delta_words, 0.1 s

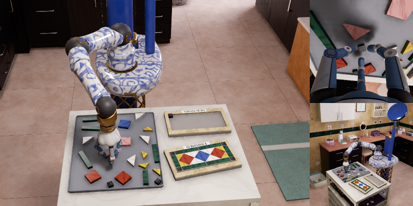R -165 1139 1129, 1 100 1, 97 -1 -24, 35, tips 0 -25 147, 22 13 146, -22 13 147. Base. Camera 2001, 1 61 79, 100 -1 0

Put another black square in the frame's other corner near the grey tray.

R down 3 near 1 tipnear 1 open 1i500500500m500500500 B500500500
